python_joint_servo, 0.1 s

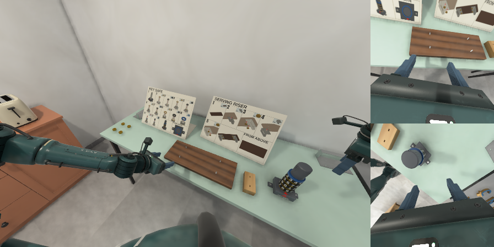R joints 67 73 -60 86 82 -99 151, 447 -487 1030, -2 -2 -100, 64 -77 0, 70. L joints 84 57 -124 122 2 -37 -91, 461 163 914, 67 -37 -64, -48 -88 1, 78. Torso joints 461. Base. Camera 115 13 1403, 79 12 -60, 15 -99 0
right.servo_j([1.161, 1.266, -1.039, 1.492, 1.428, -1.721, 2.628])
right.gripper.move(0.070)
left.servo_j([1.464, 0.996, -2.159, 2.130, 0.033, -0.646, -1.593])
left.gripper.move(0.078)
torso.move(0.461)
base.move(0.000, 0.000, 0.000)

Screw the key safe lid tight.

right.servo_j([1.153, 1.321, -1.021, 1.403, 1.430, -1.716, 2.488])
